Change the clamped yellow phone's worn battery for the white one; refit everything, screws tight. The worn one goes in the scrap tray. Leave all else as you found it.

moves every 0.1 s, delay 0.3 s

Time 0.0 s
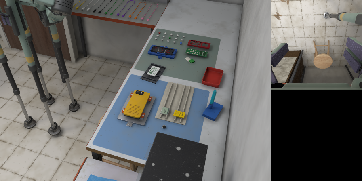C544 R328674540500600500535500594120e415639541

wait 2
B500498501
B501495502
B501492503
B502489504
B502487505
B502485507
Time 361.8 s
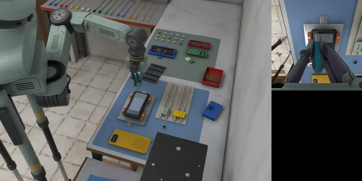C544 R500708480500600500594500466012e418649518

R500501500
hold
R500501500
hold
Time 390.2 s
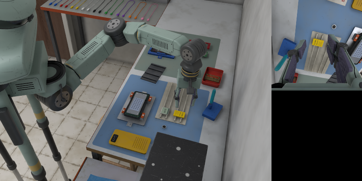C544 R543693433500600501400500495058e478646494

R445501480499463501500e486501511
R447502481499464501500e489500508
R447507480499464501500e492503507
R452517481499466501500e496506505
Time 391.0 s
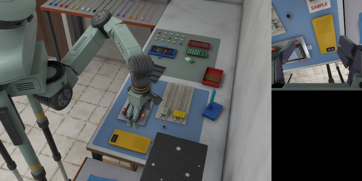C544 R502698418501600500448501414096e467643501

R494535497
R497523498499499500500
R499515500
R500507500
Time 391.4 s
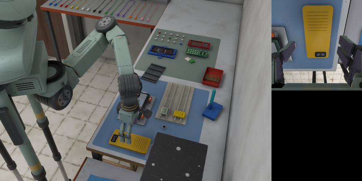C544 R493716415500600500467500406096e470651502

hold
hold
R500504500
R500509500
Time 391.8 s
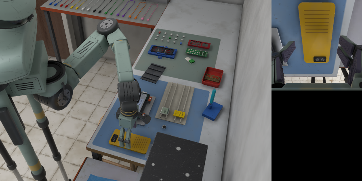C544 R493721415500600500467500406096e471653502

R500515500
R500517500
R500515500
R500509500
R500504500
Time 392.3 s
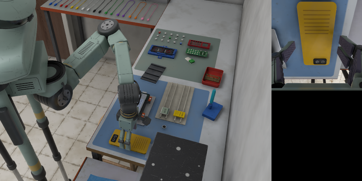C544 R493726415500600500467500406096e472656502

hold
hold
R500500500500500500472
hold
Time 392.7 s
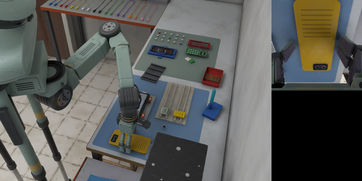C544 R493729415500600500467500406096e473657502

hold
hold
hold
hold
hold
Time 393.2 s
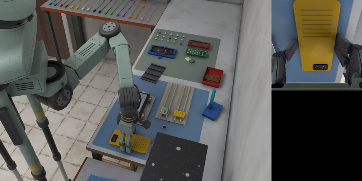C544 R493729415500600500467500406084e473657502

hold
hold
hold
R500495500
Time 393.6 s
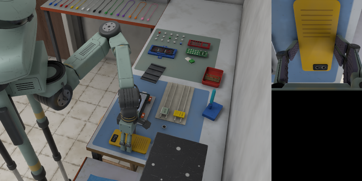C544 R493729415500600500467500406079e473657502

R500489501500501500500
R501480507500506500500
R502475515500514500500
R504478527500525500500
R506484539501536500500e466517524
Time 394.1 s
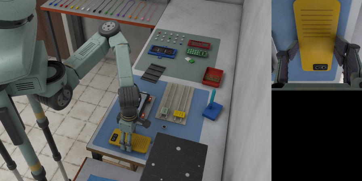C544 R493726415500600500466500406079e471655503

R508491548501544500500
R508497552501548500500
R508500553501549500500
R507501550501547500500
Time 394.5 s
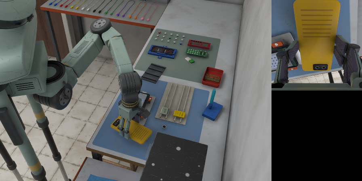C544 R495718428500600499431500428079e457661513

R507501545501542500500e465505510
R506502538501536500500e470497507
R505502531501529500500
R503504524501523500500
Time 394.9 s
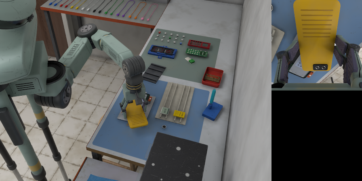C544 R498717447500600499402500481079e444670519

R502504516501515500500
R501504509500509500500
hold
R501501501
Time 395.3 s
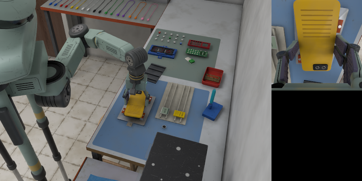C544 R500718461500600500403500525079e434671521

hold
hold
R500502499
R500505499
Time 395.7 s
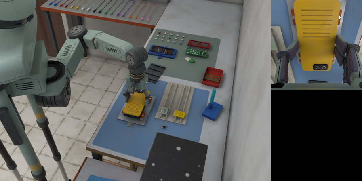C544 R500719463500600500405500533079e433672521

R500506499
R500505500
R500503500
hold
hold
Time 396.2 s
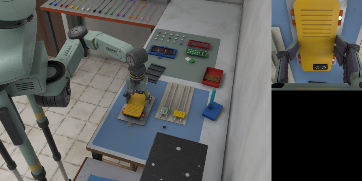C544 R500721463500600500405500533079e433673521

R500504500
R500507500
R500509500
R500512500
hold
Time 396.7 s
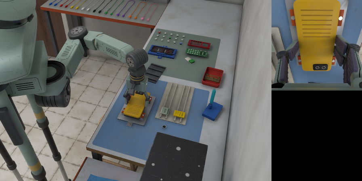C544 R500722463500600500405500533079e433674521

hold
R500507500
R500504500
R500501500
R500498500
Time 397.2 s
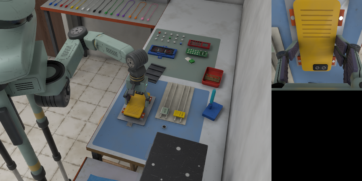C544 R500722463500600500405500533079e433674521

hold
hold
R500499500
R500500500500500500521
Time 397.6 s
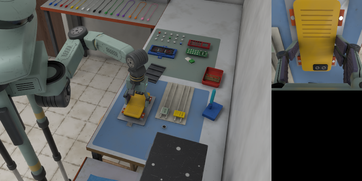C544 R500722463500600500405500533079e433674521

hold
hold
hold
hold
hold
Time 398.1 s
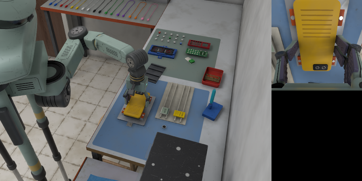C544 R500722463500600500405500533085e433673521

R500499500
R500495500
R500489500
R500479500e498475498
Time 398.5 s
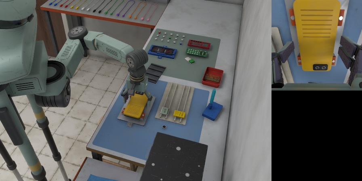C544 R500722463500600500405500533100e433674521

R500469500e496465497
R500461500e498469496
R500459500e498468494
R500464500e494465493
